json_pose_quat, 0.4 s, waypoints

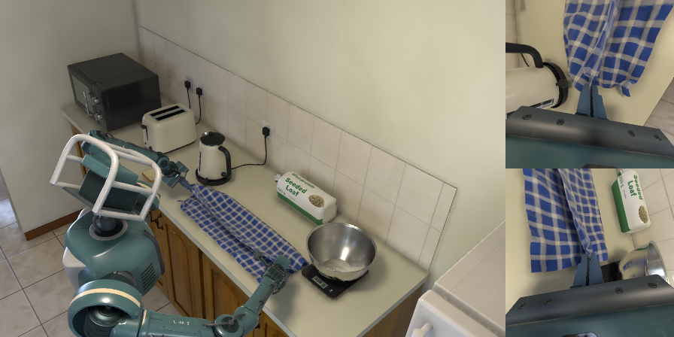R 549 192 86, 24 79 -56, 52 39 76, 2. L 185 683 93, 47 26 -84, -68 -50 -54, 2. Camera 351 -957 1321, 6 82 -57, 100 -6 2
{"right": {"position": [0.549, 0.192, 0.086], "rotation": [0.022, -0.297, -0.833, -0.467], "gripper": 0.002}, "left": {"position": [0.185, 0.683, 0.093], "rotation": [0.235, -0.852, 0.441, -0.155], "gripper": 0.002}}

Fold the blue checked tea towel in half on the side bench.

{"right": {"position": [0.545, 0.188, 0.081], "rotation": [0.022, -0.285, -0.841, -0.460], "gripper": 0.000}, "left": {"position": [0.183, 0.680, 0.086], "rotation": [0.236, -0.834, 0.469, -0.169], "gripper": 0.000}}
